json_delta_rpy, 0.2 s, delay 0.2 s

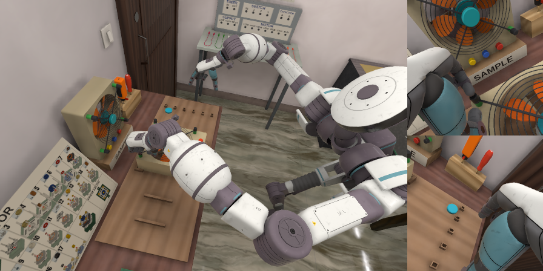R 620 -490 1017, -1 -1 -100, 94 -35 0, 81, tips 22 -10 153, 22 128 153, 9 54 93. L 928 -122 953, -5 -13 -99, -91 41 0, 13, tips 24 -34 133, 26 -82 135, 9 -54 92. Base. Camera 860 443 1697, -20 -64 -74, -98 17 11

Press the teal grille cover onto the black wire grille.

{"right": {"position": {"x": 4.4, "y": -0.8, "z": -3.9}, "grip": 0.65, "thumb": {"thumb_x": -0.1, "thumb_y": 7.0, "thumb_z": 1.0}, "index": {"index_x": -0.5, "index_y": -9.6, "index_z": 2.1}}, "left": {"position": {"x": -1.1, "y": 7.0, "z": 7.2}}}
